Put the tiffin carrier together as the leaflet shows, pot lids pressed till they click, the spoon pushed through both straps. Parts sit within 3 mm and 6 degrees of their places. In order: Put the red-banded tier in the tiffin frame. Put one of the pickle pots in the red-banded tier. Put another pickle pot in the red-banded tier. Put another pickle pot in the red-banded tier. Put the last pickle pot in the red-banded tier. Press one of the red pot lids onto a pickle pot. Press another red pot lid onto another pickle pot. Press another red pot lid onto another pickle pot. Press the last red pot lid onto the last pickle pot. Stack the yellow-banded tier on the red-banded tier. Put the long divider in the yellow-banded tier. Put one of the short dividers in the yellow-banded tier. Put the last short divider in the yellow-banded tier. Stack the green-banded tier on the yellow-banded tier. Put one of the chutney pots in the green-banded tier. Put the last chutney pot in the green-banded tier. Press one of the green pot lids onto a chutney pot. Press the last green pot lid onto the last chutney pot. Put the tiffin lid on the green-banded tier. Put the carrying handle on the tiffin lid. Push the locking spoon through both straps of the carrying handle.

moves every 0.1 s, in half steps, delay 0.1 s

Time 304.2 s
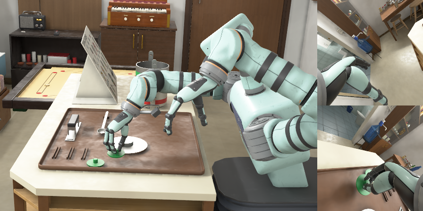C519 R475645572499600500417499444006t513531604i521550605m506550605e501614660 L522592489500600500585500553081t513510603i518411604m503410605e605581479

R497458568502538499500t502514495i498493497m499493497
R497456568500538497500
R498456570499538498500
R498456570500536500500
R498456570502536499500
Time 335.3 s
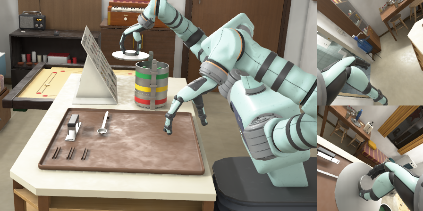C519 R478592674500600500407500538037t513513604i520563605m505563605e542584716 L522592489500600500585500553081t513510603i518411604m503410605e605581479

R551496594502512499500
R550496592502512499500
R550498592502512499500
R551498594502512499500
R549498588500512500500
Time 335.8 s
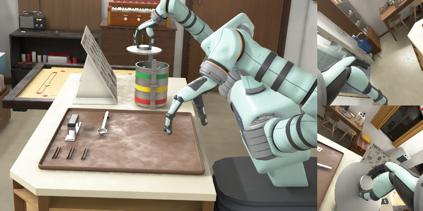C519 R490592701500600500412500548037t513513604i520563605m505563605e561590726 L522592489500600500585501553081t513510603i518411604m503410605e605581479

R539508570500510500500
R527520549502508499500
R514526524
R506522505
R502510499
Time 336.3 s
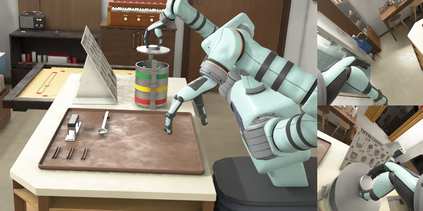C519 R498596718500600500416500555037t513513604i520563605m505563605e575594728 L522592489500600499585501553081t513510603i518411604m503410605e605581479

hold
hold
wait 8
R503496498
R502496496
hold
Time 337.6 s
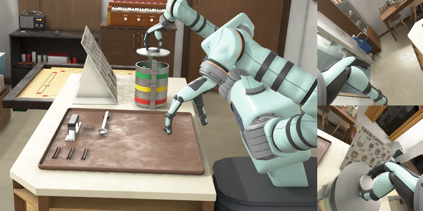C519 R498598718500600500416500555037t513513604i520563605m505563605e576594729 L522592489500600499585501553081t513510603i518411604m503410605e605581479

hold
hold
R503514500
R501534502498500501500
R501540502
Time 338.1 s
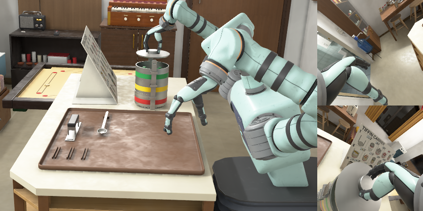C519 R497601718500600500416500555037t513513604i520563605m505563605e576594729 L521592489500600499585501553081t513510603i518411604m503410605e605581479

R503536500
R503526500
R502514499
R502504499e497508502
hold
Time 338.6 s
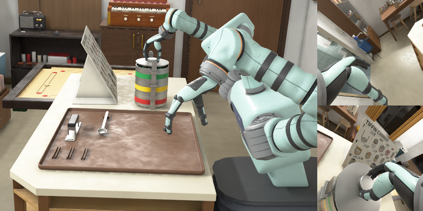C519 R497609718500600500416500555037t513513604i520563605m505563605e581596729 L522592489500600499585501553081t513510603i518411604m503410605e605581479

hold
hold
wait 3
R502498499
R503500500
R503502500
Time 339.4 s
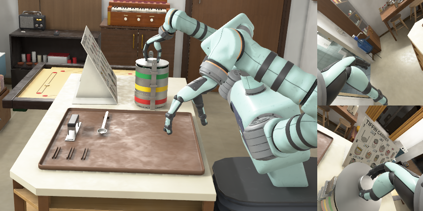C519 R497609718500600500416500555037t513513604i520563605m505563605e581597729 L522592489500600499585501553081t513510603i518411604m503410605e605581479

R503502500
R502504499
R502504499
R503504500
R503504500
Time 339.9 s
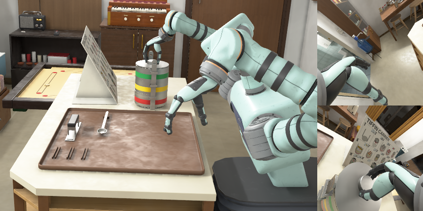C519 R497611719500600500416500555037t513513604i520563605m505563605e582597729 L522592489500600499585501553081t513510603i518411604m503410605e605581479

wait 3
Rt501510499i500495500m500495499
R502498499t500501500i500500501m500499500
Rt500499500i500501500m500501500
Rt500498500i500502500m500502500
Rt500498500i500502499m500502500
Rt500498500i500503500m500503500
Rt500494500i500508500m500509500
Rt500495500m500510500
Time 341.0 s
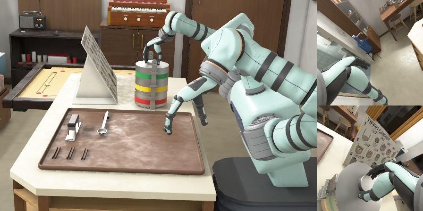C519 R497612719500600500416500555043t513510605i520566605m505566605e582597729 L522592489500600499585501553081t513510603i518411604m503410605e605581479

Rt500497500m500509500
Rm500506500
hold
hold
R502496499m500501500
R502494499m500499500
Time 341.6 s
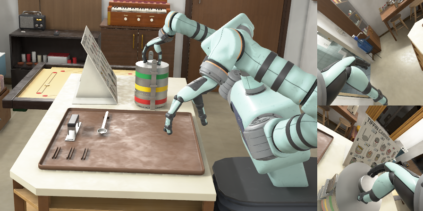C519 R497612719500600500416500555056t512506605i520573605m505576605e582597729 L522592489500600499585501553081t513510603i518411604m503410605e605581479

R500482497m500497500
R497462495502498499500
R477458482503492498500t500505500i500495500m500495500
R450476457506486498500m500495500
R430492442509480499500m500495500
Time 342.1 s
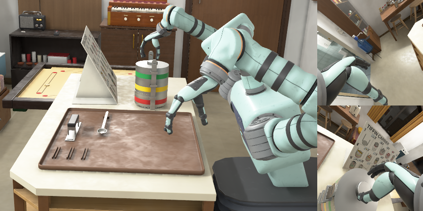C519 R494605715501600501414500551051t512508605i520571605m505573605e577595729 L522592489500600499585501553081t513510603i518411604m503410605e605581479

R424496436510476498500t500504500i500496500m500495500
R422498435510476498500t500501500i500499500m500499500
R422498435509476499500t500506500i499497500m500498500
R422496435509476499500t500501500i500499500m500498500
R424496436510478498500t500505500i500497500m500497500
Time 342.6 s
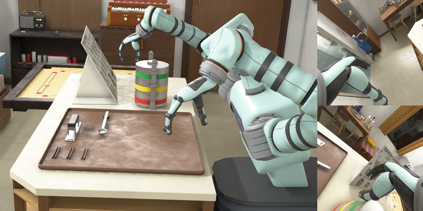C519 R473605697503599511405499531041t513513605i520566605m505568605e554591724 L521592489500600499585501553081t513510603i518411604m503410605e605581479

R422498435510478498500t500499500i500499500m500498500e418488460
R422498435510476500500i500501500e423492456
R427500431510476500500i500501500
R431504429509476499500
R437508424507480500500
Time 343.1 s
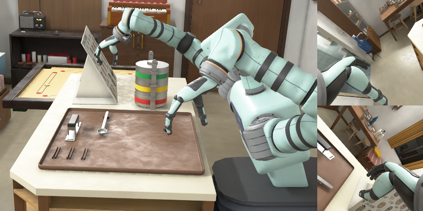C519 R453606677502598521400500509040t512513605i520566605m505566605e532589711 L522592489500600499585501553081t513510603i518411604m503410605e605581479

R445514419506488501500
R453518416504494502500
R458520412501496502500
R461522410501496502500
R464524410501496502500
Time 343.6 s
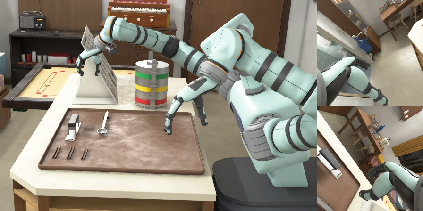C519 R440611653501597525400501500040t512513605i520566605m505566605e516590693 L522592489500600499585501553081t513510603i518411604m503410605e605581479

R465526412501496502500
R465530415501496502500
R472544429
R481564452501498502500
R491570477500498503500
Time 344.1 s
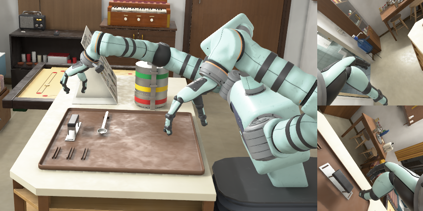C519 R432621630500597526400501497040t512513605i520566605m505566605e507593673 L521592489500600500585500553081t513510603i518411604m503410605e605581479

R498562494
R502546503
R504528502
R503512500
hold
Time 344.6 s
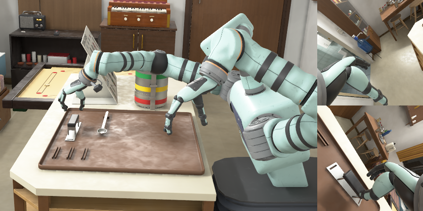C519 R431635628499597526400500497040t512513605i520566605m505566605e504601673 L522592489500600500585501553081t513510603i518411604m503410605e605581479

hold
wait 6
R504498502
R503498505
hold
hold
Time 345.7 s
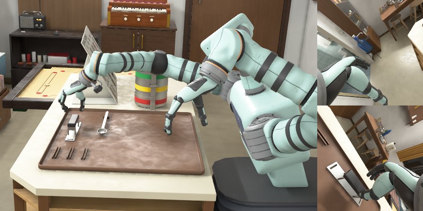C519 R431636628499597526400500497040t512513605i520566605m505566605e504601674 L522592489500600500585500553081t513510603i518411604m503410605e605581479

hold
R504514502e500502500
R502530503e498512501
R502534503
R501532502t500503500i500497500m500498500
R501524502t500505500i500495500m500495500
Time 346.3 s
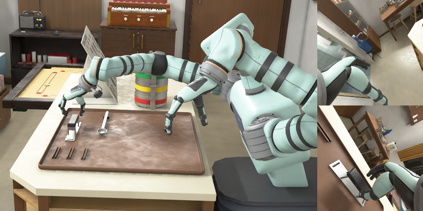C519 R431641628499597526400500497040t512513605i520566605m505566605e504603675 L522592489500600500585501553081t513510603i518411604m503410605e605581479

R504514502t500505500i500495500
R504506502t500505500i500495500m500495500
Rt500505500i500495500m500495500
R503498500i500495500m500495500
Rt500504500i500494500m500495500
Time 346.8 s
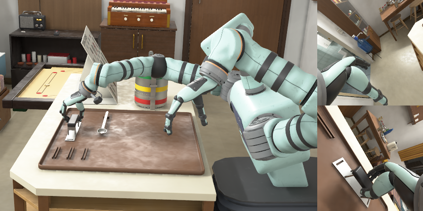C519 R431645629499597526400500497028t513519605i520559606m505559605e504605675 L522592489500600500585501553081t513510603i518411604m503410605e605581479

Rt500504499i500498499m500499499
Rt501513496i499495498m500496498
R501494502t502521493i498492497m500493497
R501472502t502522493i498490497m500491497
R504444502i499489497m499490497
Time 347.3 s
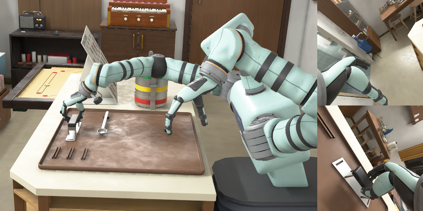C519 R431645628499597526400500497023t513522604i520557605m505558605e504605675 L522592489500600500585500553081t513510603i518411604m503410605e605581479

R511418509i499488497
R521406517
R539412531500498500500
R557422546
R567432558500498500500
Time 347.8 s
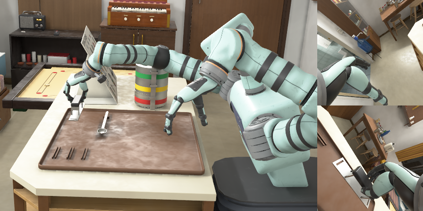C519 R435626632499597526400500496023t513522604i520557605m505557605e507596678 L522592489500600500585500553081t513510603i518411604m503410605e605581479

R571436560
R573436559500498497500
R573438559500498497500
R571438560
R571436560500498497500
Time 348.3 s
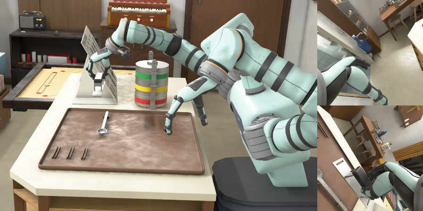C519 R453609649498597526400499494023t513522604i520557605m505557605e520587697 L522592489500600500585500553081t513510603i518411604m503410605e605581479

R571436560
R570438558
R571440560500498500500
R572444564
R568454572500498497500
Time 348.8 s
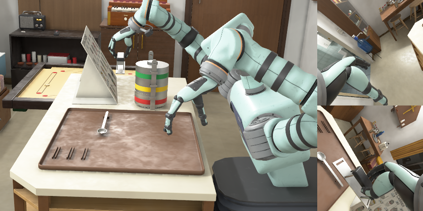C519 R471593666497597526400499492023t513522604i520557605m505557605e536583710 L522592489500600500585500553081t513510603i518411604m503410605e605581479

R564464580500498497500
R558476589
R555486596502498499500
R552494598
R549496598499498498500
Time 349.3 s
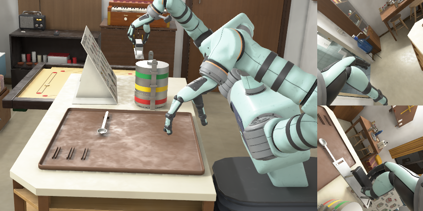C519 R485585690497597526401499489023t513522604i520557605m505557605e553586722 L522592489500600500585500553081t513510603i518411604m503410605e605581479

R549496595
R547498592
R539510573502500499500
R527520549
R513524525
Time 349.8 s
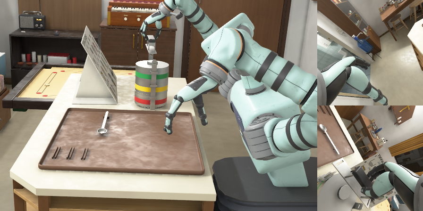C519 R496586716497597525401500488023t513522604i520557605m505557605e570592728 L522592489500600500585501553081t513510603i518411604m503410605e605581479

R505522507e512514504
R502510499
R503500498500498500500
R503496498
hold
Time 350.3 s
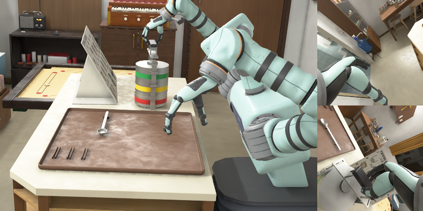C519 R497591719497597526401500487023t513522604i520557605m505557605e574595729 L521592489500600499585501553081t513510603i518411604m503410605e605581479

hold
hold
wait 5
R502494496
hold
hold
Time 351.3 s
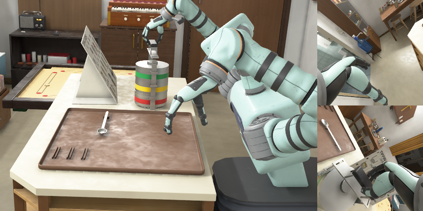C519 R497591719497597526401500487023t513522604i520557605m505557605e574595729 L522592489500600499585501553081t513510603i518411604m503410605e605581479

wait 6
R504500499501502504500
R507504500500502507500
R507504500
R504502499
R502502499
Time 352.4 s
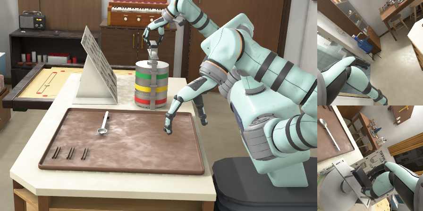C519 R498592719494596526401497488023t513522604i520557605m505557605e577596729 L522592489500600499585501553081t513510603i518411604m503410605e605581479

R502502499
R503502498
R503500498
hold
hold
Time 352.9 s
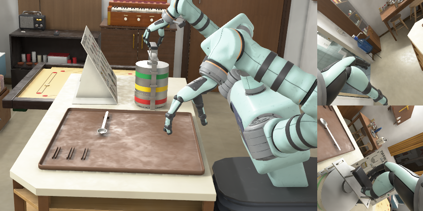C519 R498594719494597525401497488023t513522604i520557605m505557605e577597729 L522592489500600499585501553081t513510603i518411604m503410605e605581479

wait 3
R502500499
R502502499
R503504500
R503504500
R503506498
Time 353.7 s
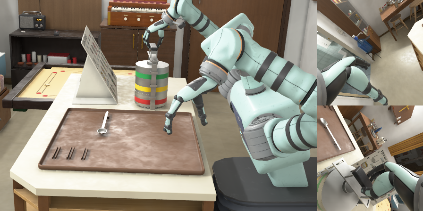C519 R498595719494597525401497488023t513522604i520557605m505557605e578597729 L522592489500600499585501553081t513510603i518411604m503410605e605581479

R503508498
R502510499t501520494m500490496
R502508499
R502506499
R503504500
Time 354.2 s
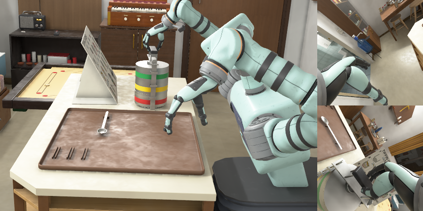C519 R498598719494597525401497488023t512522604i520557605m505557605e580598729 L522592489500600499585501553081t513510603i518411604m503410605e605581479

R503502500
hold
R503498498
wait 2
Rt501516496i499492498m500493497
Rt500505499i500497499m500497499
Rt500499500i500501500m500501500
Rt500499500i500501500m500501500
Rt500498500i500502500m500502500
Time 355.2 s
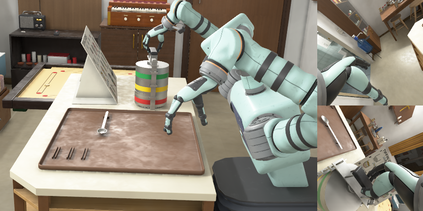C519 R498599719494597525401497488024t512520604i520557605m505558605e581598729 L522592489500600499585501553081t513510603i518411604m503410605e605581479

Rt500498500i500502500m500502500
Rt500494500i500505500m500505500
R502496499501500502500t501496500
hold
hold
hold
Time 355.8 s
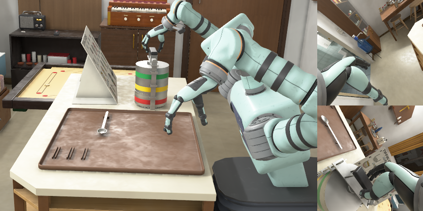C519 R498599719494596526401497488036t513515604i520563605m505564605e581598729 L522592489500600499585501553081t513510603i518411604m503410605e605581479

R503496500
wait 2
R502490499
R502474499
R502460499
R503456500
R503456498
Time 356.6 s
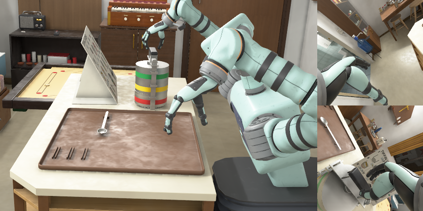C519 R498595719494596526401497488036t513515604i520563605m505564605e578597729 L522592489500600499585501553081t513510603i518411604m503410605e605581479

R503466498
R503478500
hold
hold
hold
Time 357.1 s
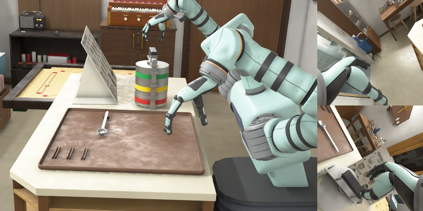C519 R498588719494596526401497488036t513515604i520563605m505564605e574595729 L522592489500600499585501553081t513510603i518411604m503410605e605581479

R502496499 B496502500
B486508499
B473515499
B462520499
B458522499
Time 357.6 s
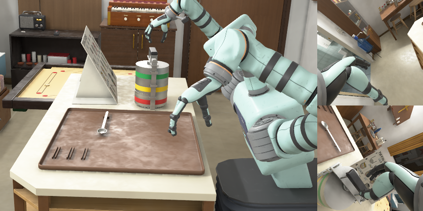C519 R503589717495597525401497488036t513515604i520563605m505564605e581595726 L526592487500600499585500553081t513510603i518411604m503410605e611581476

B461521498
B471516499
B485508500
hold
hold
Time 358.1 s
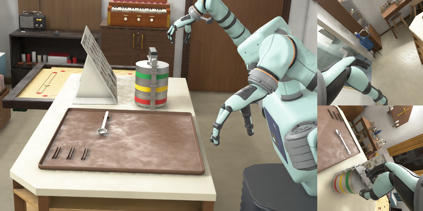C519 R523586706494596526401496489036t513515604i520563605m505564605e598594717 L546592477499600500585501553081t513510603i518411604m503410605e627581467

hold
hold
hold
hold
hold
